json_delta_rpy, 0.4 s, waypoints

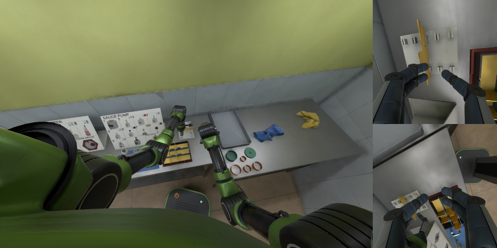R 492 -14 201, 0 0 -100, -100 -6 0, 26, tips 0 -22 145, 12 21 146, -12 21 146. L 595 160 79, 25 -1 -97, -95 -19 -24, 26, tips 0 22 145, 12 -21 146, -12 -21 146. Base. Camera 102 16 970, 53 12 -84, 22 -98 0

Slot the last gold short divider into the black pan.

{"right": {"position": {"x": 0.1, "y": 0.0, "z": -0.1}, "thumb": {"thumb_x": 0.0, "thumb_y": -0.1, "thumb_z": 0.0}, "index": {"index_x": 0.0, "index_y": 0.1, "index_z": -0.1}, "middle": {"middle_x": 0.0, "middle_y": 0.7, "middle_z": 0.0}}, "left": {"position": {"x": 43.5, "y": -11.3, "z": 9.9}, "rotation": {"roll": -5.8, "pitch": 2.0, "yaw": 12.1}, "grip": 0.21, "thumb": {"thumb_x": 0.0, "thumb_y": 0.3, "thumb_z": -0.5}, "index": {"index_x": 0.0, "index_y": 0.2, "index_z": -0.1}, "middle": {"middle_x": 0.0, "middle_y": -0.3, "middle_z": -0.1}}, "base": {"forward": 0.0, "left": 0.1, "turn_left": 0.0}}
